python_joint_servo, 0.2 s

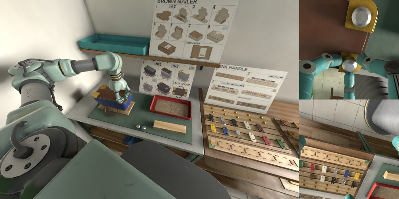R joints 110 72 -79 126 -122 142 93, 329 -350 1117, 0 0 -100, 0 100 0, 142, tips 0 -82 147, 71 41 146, -71 41 146. L joints 93 78 -93 117 125 -109 -140, 384 412 958, 0 0 -100, 83 -56 0, 28, tips 0 23 147, 19 -11 146, -19 -11 146. Torso joints 370. Base. Camera 94 41 1405, 59 35 -72, 50 -86 0
right.servo_j([1.917, 1.263, -1.371, 2.202, -2.124, 2.480, 1.627])
right.gripper.move(0.142)
right.move_thumb(0.000, -0.082, 0.147)
right.move_index(0.071, 0.041, 0.146)
right.move_middle(-0.071, 0.041, 0.146)
left.servo_j([1.625, 1.353, -1.629, 2.044, 2.189, -1.895, -2.441])
left.gripper.move(0.028)
left.move_thumb(0.000, 0.023, 0.147)
left.move_index(0.019, -0.011, 0.146)
left.move_middle(-0.019, -0.011, 0.146)
torso.move(0.370)
base.move(0.000, 0.000, 0.000)

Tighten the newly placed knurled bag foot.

left.servo_j([1.664, 1.353, -1.676, 2.045, 2.183, -1.875, -1.787])
left.gripper.move(0.034)
left.move_thumb(0.000, 0.025, 0.147)
left.move_index(0.022, -0.013, 0.147)
left.move_middle(-0.022, -0.013, 0.146)
